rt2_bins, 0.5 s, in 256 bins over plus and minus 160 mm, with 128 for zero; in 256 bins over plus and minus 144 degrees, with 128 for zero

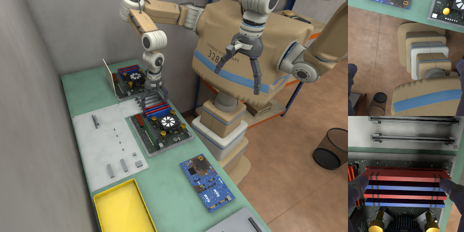R 343 -188 66, 1 0 -100, -96 26 -1, 95, tips 0 -58 147, 0 53 148. L 279 153 352, 0 0 -100, 0 -100 0, 126, tips 0 75 146, 0 -74 147. Base. Camera 796 401 719, -50 -50 -71, -73 68 3

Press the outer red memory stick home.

0 128 128 121 128 128 128 50 128 128 128 128 128 128 128 128 128 128 128 128 0 128 128 128 128 128 128 128 128 128
